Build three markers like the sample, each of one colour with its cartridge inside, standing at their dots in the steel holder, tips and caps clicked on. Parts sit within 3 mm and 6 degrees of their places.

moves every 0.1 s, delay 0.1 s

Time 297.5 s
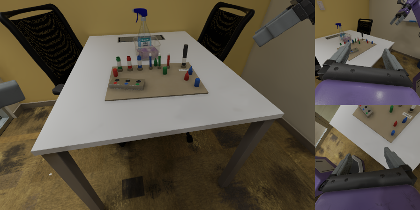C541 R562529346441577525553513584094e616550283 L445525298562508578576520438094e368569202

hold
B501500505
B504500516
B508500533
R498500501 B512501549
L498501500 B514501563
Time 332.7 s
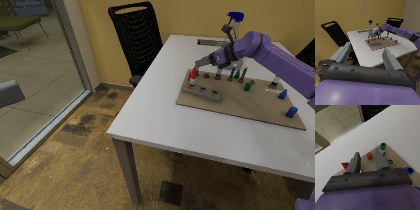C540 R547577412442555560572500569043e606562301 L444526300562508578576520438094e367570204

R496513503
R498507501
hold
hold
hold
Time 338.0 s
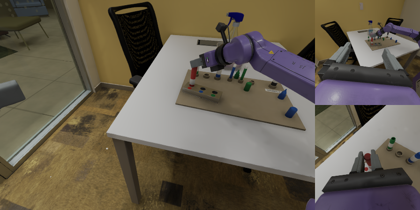C540 R538568397455553572585500553022e612558293 L444526299562508578575521438094e367570204

R500507502
R500503501
R500498501
R500494501
R500490501
R500489500
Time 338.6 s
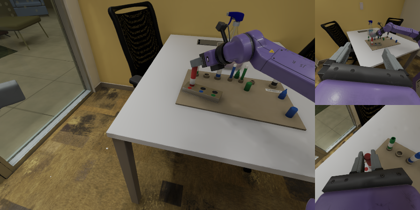C540 R538568397456555571585500553022e612557292 L444526300562508578575520438094e367570203

hold
hold
hold
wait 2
R500503500
R500507500
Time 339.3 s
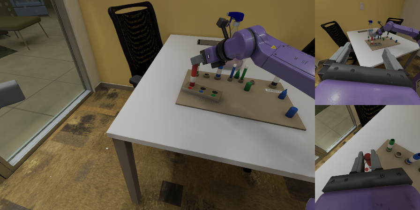C540 R538565397456555571585500553022e611556293 L444526300562508578575520438094e367570204

R500510500
R500510500
hold
hold
hold
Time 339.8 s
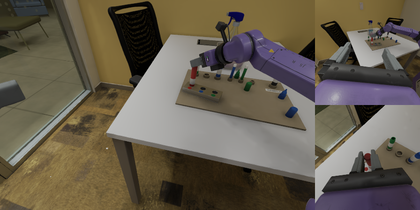C540 R538568397456554571585500553022e612557292 L444526300562508578575520438094e367570203

hold
R500502500499500500520
hold
hold
hold
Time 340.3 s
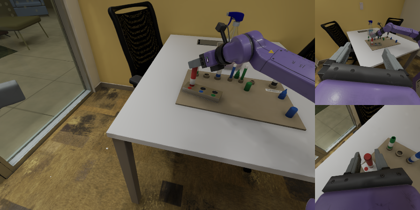C540 R538569397456555571585500553042e612557292 L444526300562508578575520438094e367570204

R501499499
R504496495
R509493489500501500500
R520489484500504500500
R530488484500507500500
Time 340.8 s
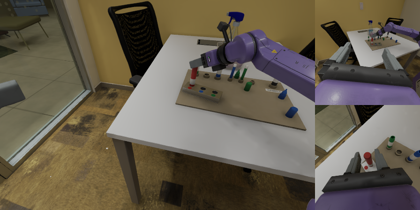C540 R540567394456555571585500552042e614558290 L444526300562508578575520438094e367570203

R536493494500512500500
R539500507500515500500
R540508520500519500500
R542512529500521500500
R544514533500523499500
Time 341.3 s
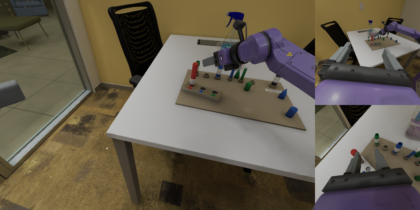C540 R555567396471555579594501534042e617561287 L444526300562508578575520438094e367570204

R544515534500524499500
R543514533500524499500e491496512
R540514531501523500500
R534513528501519500500
R527512523501515500500
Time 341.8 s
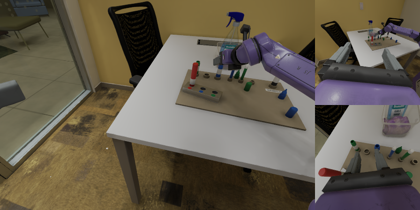C540 R572572409497555584600500504042e614559291 L444526300562508578576520438094e367570203

R518511519500510500500
R510510514
R505509510
R502506506
hold
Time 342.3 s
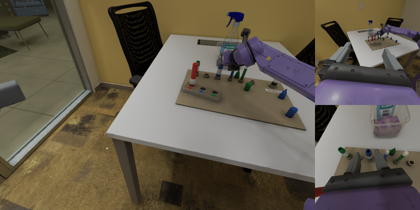C540 R577576414504555584600500495042e611558294 L444526300562508578576520438094e367570203

hold
hold
R500505505
R501510509
R501516515
R502520518
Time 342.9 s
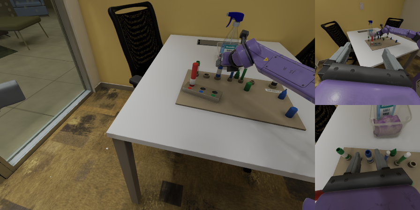C540 R577578416504555584600500495042e611558295 L444526300562508578575520438094e367570204

R501520517
R501517515
hold
R500505505
hold
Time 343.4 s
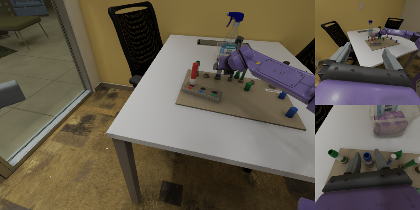C540 R577585422504555584600500495042e607559299 L444526300562508578576520438094e367570203

hold
hold
R500500500500501500460
R500500499500501500460
R500500499500500499462
hold
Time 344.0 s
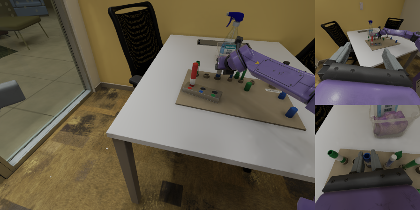C540 R577585422504555584600500495020e607559299 L444526300562508578575520438094e367570203

R501499500
R501493500500500500500
R500485500
R498477498500499500500
R495474495500498500500
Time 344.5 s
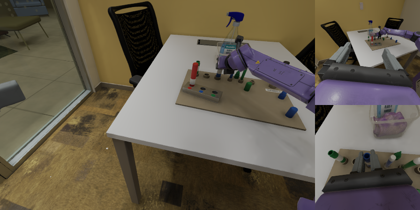C540 R577583422504555584600500495020e607558299 L444526300562508578575520438094e367570203

R489478488500495500500
R483485481500491500500
R474491472500486500500
R467494464500482500500
R461495457500479501500
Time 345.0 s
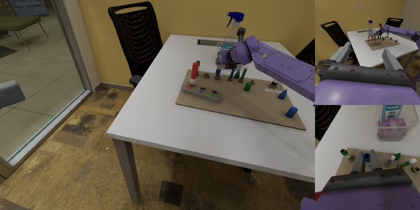C540 R572576416496555584600499505020e611558295 L444526300562508578575520438094e367570203

R457495453500477500500
R457495452499476500500
R458495453499477500500
R464497459499480500500
R470500466499484500500
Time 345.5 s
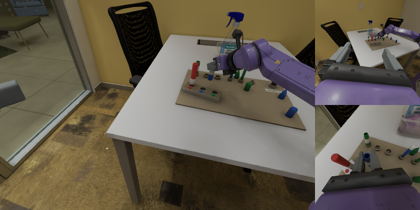C540 R557574400474555580595499532020e616563288 L444526300562508578575520438094e367570204

R480506477500489500500
R488511486500493500500
R494511494
hold
R499503499
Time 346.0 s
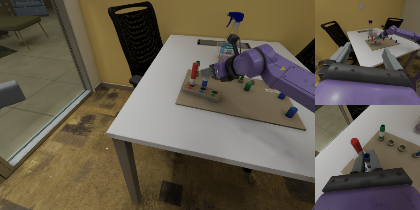C540 R549576391462555574589499546020e619566285 L444526300562508578575520438094e367570204

hold
hold
hold
R500504501
R499508501
R499513500
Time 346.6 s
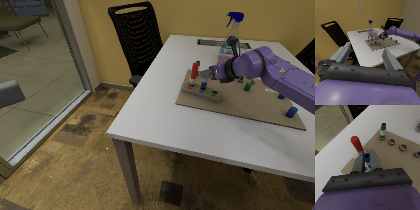C540 R548577391462555574589499546020e619566285 L444526300562508578575520438094e367570203

R500516500
R500517500
R500518500
hold
hold
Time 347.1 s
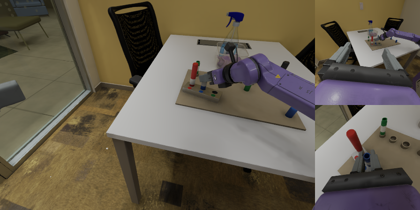C540 R548583391462555574589499546020e620568285 L444526300562508578575520438094e367570204

R500502500
hold
hold
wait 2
R500500500500500500516
hold
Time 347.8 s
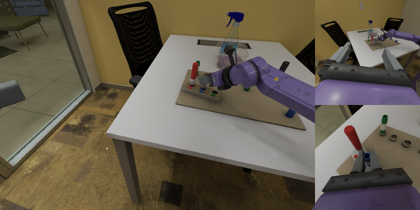C540 R548584391462555574589499546020e620568285 L444526300562508578575520438094e367570204

hold
hold
R500496500
R500488500
R504477502500501500500
R510466504500504500500
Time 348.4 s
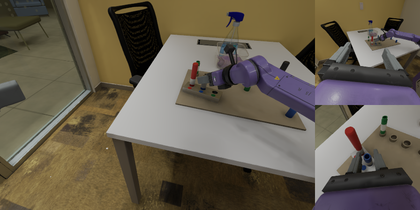C540 R549582391462555574589499546036e620568285 L444526300562508578575520438094e367570203

R519464508500508501500
R529469512500513501500
R539478516500517500500
R548486519500521500500
R553490521500523500500
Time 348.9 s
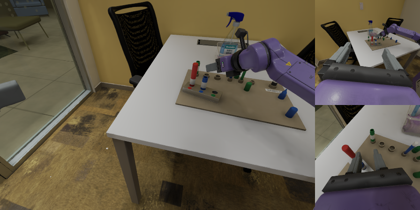C540 R560571396474555580595500531036e619565285 L444526300562508578575520438094e367570204

R556492522500524500500
R557493522500525500500
R556493521500524499500
R550494519501522499500
R542496517501518499500
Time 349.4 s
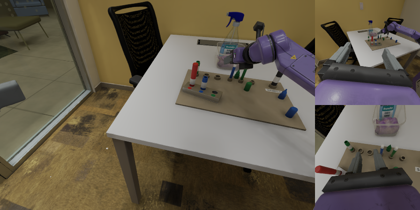C540 R581568404501555584600500499036e618562286 L444526300562508578576520438094e367570203

R531500515501514500500
R520505513500509500500
R511507510500505500500
R505506507
R503504504
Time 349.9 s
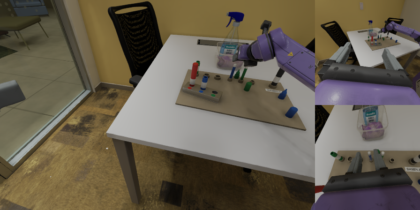C540 R590569409511555583599500486036e616561288 L444526300562508578576520438094e367570203

R501502502
hold
hold
hold
R500504504
R501509509
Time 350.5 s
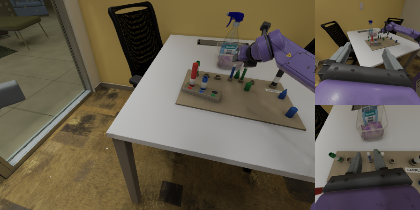C540 R590570409512554583599500486036e616561289 L444526300562508578575520438094e367570203

R502516514
R503520517
R503520517
R502516514
R501510509
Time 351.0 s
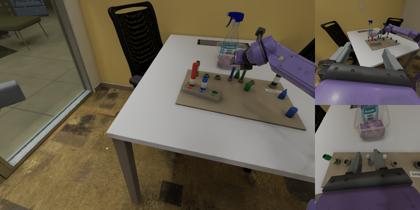C540 R591576415512555583599500486036e613560292 L444526300562508578575520438094e367570203

hold
hold
hold
R500500500500500500464
hold
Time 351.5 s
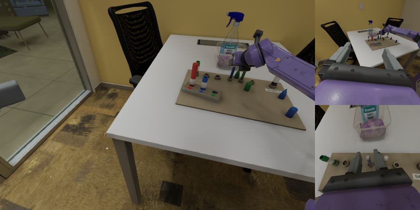C540 R591578416512554583599500486033e613560292 L444526300562508578575520438094e367570203

hold
hold
R500499500
R500491500
R499483500
R497475498500499500500
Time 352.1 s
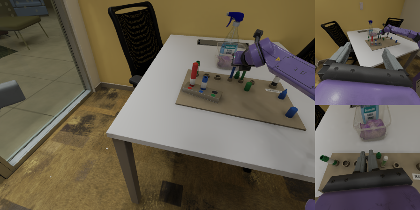C540 R591576416511555583599500486011e613560293 L444526300562508578575520438094e367570203

R493472496500498500500
R485474491500495500500
R476478485500492500500
R463480477500488500500
R453479470500484500500
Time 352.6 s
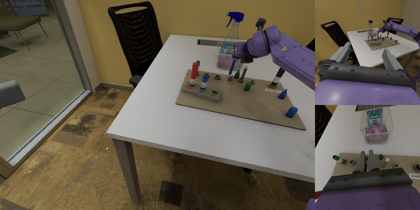C540 R586567413507554584600500492011e612558292 L444526300562508578575520438094e367570203

R444476465500481500500
R439474462500479500500
R438474460499479500500
R439475461499479500500
R446479465499481500500
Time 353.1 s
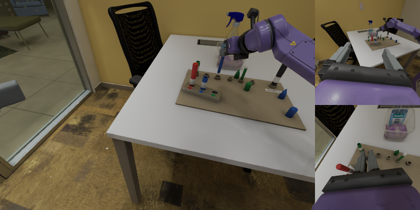C540 R562557398484554582598500519011e615557288 L444526300562508578575520438094e367570204

R455484471500484500500
R468495479500489500500
R480504487500493500500
R490509493
hold
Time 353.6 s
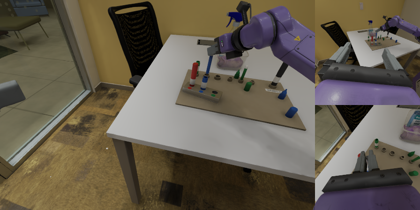C540 R550554390472555579594499534011e615556288 L444526300562508578575520438094e367570204

R499503499500499501500
hold
hold
hold
R500504500
R500508500
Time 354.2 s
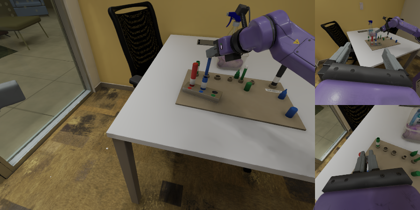C540 R549555390471554579594500535011e615557287 L444526300562508578575520438094e367570203

R500513500
R500517500
R500524500
R500531500
R500538500
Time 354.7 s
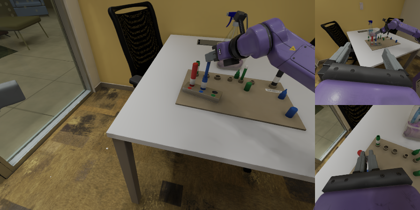C540 R549561390471554579594500535011e617560286 L444526300562508578575520438094e367570203

R500540499
R500535499
R500526499
R500516500
hold
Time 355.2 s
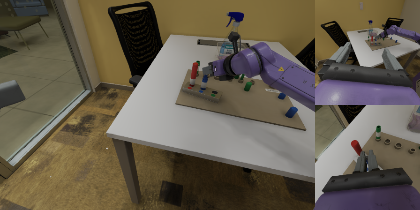C540 R549575390471554579594500535011e619565285 L444526300562508578575520438094e367570203

hold
hold
R500500500500500500526
hold
hold
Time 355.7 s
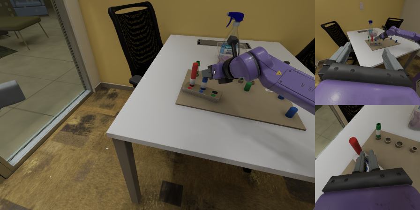C540 R549576390471554579594500535038e619565285 L444526300562508578575520438094e367570204

hold
R500499499
R503497494
R508495489500501500500
R517495487500504500500
R526496487499507500500
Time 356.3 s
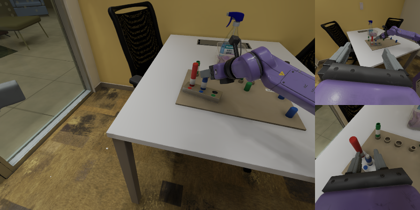C540 R551575387471554579594500534037e620567283 L444526300562508578575520438094e367570203

R539497487499512500500
R550499486499516500500
R562500484499520499500
R570500483499522499500
R575500482499523499500
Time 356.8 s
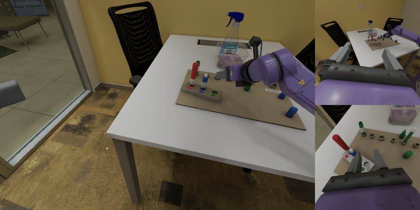C540 R571574382488555583599500514037e624577276 L444526300562508578575520438094e367570203

R575500481500524500500
R573501481500523500500
R570502483499522500500e503522481
R566504486499521500500e503516481
R563507489499520500500
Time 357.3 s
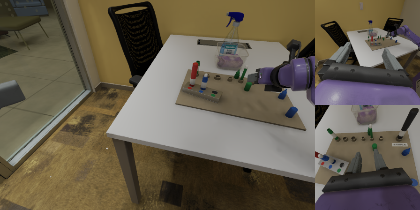C540 R598575375513555582599500485037e626589267 L444526300562508578575520438094e367570204

R561511493499519500500
R560514496499517499500
R558518500499516499500
R554519502499515499500
R543517503500512500500
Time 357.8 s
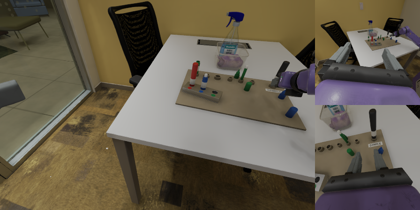C540 R619579373530556577593500464037e626592263 L444526300562508578575520438094e367570204

R532513502500509500500
R519508501
R510504501500503500500
R505501501
hold
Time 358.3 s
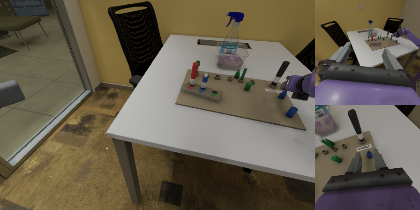C540 R630583373537556574589500455037e626593261 L444526300562508578575520438094e367570204

R501500500
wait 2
R502505504
R504510508
R507516513
R508519515
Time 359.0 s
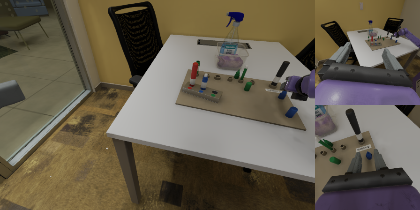C540 R631586376537556574589500455037e626593262 L444526300562508578575520438094e367570204

R508519515
R506516513
R504511509
hold
hold
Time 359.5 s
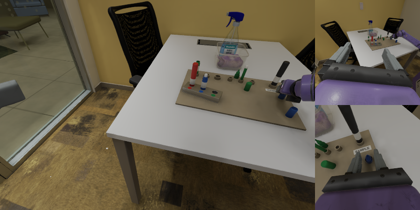C540 R634592380537556574589500455037e626593263 L444526300562508578575520438094e367570204

R500500500
hold
hold
R500500500500500500463
hold
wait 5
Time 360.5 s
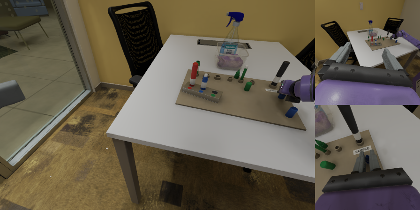C540 R634592380537556574589500455017e626593263 L444526300562508578575520438094e367570204

hold
R500496500
R499489500
R494483500500499500500
R487481501500497500500
R476481503500493500500
R465483505500490500500
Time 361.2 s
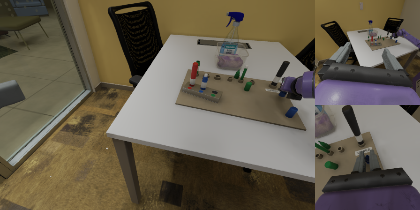C540 R632589381536556575590500457017e627593265 L445527298562508578576520438094e368572202

R453483507500487500500
R442483507500484500500
R435481508500481500500
R431480508500480500500
R429479508500479500500
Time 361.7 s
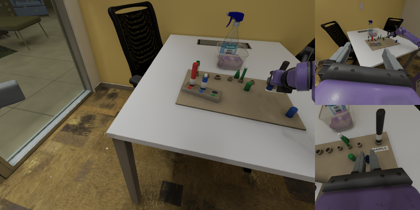C540 R615581383524556579596500472017e626587268 L444526300562508578576520438094e367570204

R429479508500480500500
R428479508500480500500
R429479508500480500500
R429479507500479501500
R429479507500479501500
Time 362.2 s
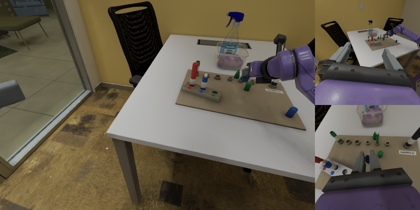C540 R587573386502556583600499498017e624577275 L444526300562508578576520438094e367570204

R429479506500479501500
R431480506500480500500
R438482506501482500500
R448486505501485500500
R461494503501489501500
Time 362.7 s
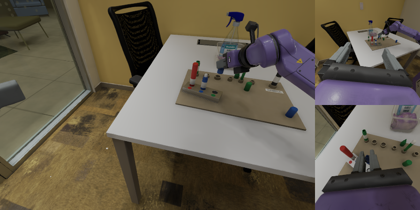C540 R558565389478557580596499527017e618562285 L444526300562508578576520438094e367570204

R475503502500492501500
R486508501
hold
hold
hold
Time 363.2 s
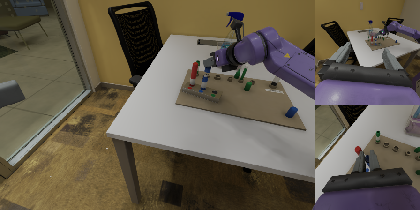C540 R549566390471556577594500535017e617561287 L444526300562508578575520438094e367570204

R500500500
hold
R500501500
R500504500
R500509500
R500515500
R500519500
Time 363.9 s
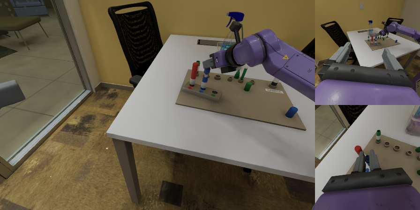C540 R549567390471556577594500535017e617562287 L444526300562508578575520438094e367570204

R500521500
R501520500
R501519500
R500519500
R500519501
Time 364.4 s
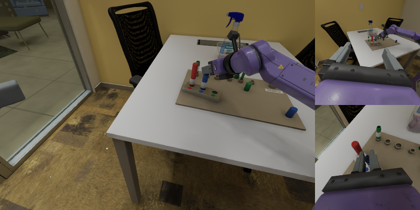C540 R549573390471555578594500535017e619565286 L444526299562508578575521438094e367570204

hold
hold
R501512503
R501507503
R501501503
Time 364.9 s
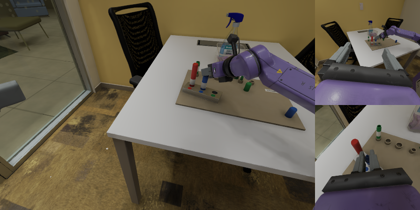C540 R549574391470554579594500535017e619565286 L444526300562507578576521438094e367570204

R500495502
R500490501
R500489500
hold
R500496500
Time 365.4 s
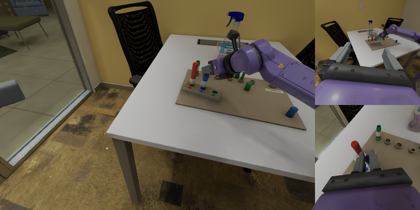C540 R549571390471556577594500535017e618563286 L444525299562508578575520438094e367570203

hold
hold
hold
R500503500
R500507500
R500509500
